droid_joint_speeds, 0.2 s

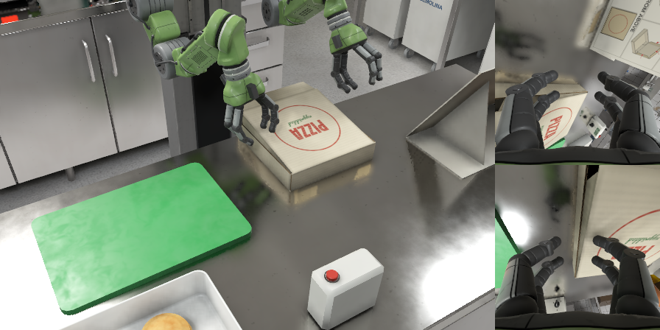R joints -5 -25 58 97 124 156 29, 444 -127 87, 23 18 -96, -9 98 16, 47, tips 18 -32 146, 18 31 147, -18 32 146, -18 -32 146. L joints -8 -52 67 112 25 -111 -118, 440 193 127, 60 10 -80, 73 34 59, 60, tips 18 38 147, 18 -38 147, -18 -38 147, -18 38 147. Torso joints 724. Base. Camera 1278 -630 780, -67 39 -63, 50 87 0

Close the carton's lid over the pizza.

[0.00, 0.00, -0.01, 0.00, 0.00, -0.01, 0.01, 0.63, 0.000, 0.000, 0.000, 0.000, 0.000, 0.000, 0.000, 0.000, 0.000, 0.000, 0.000, 0.000, -0.11, 0.06, 0.05, 0.11, 0.45, -0.81, -0.10, 0.48, 0.000, 0.015, 0.000, 0.000, -0.018, 0.000, 0.000, -0.018, 0.000, 0.000, 0.018, 0.000, 0.002, 0.000, 0.000, 0.00]
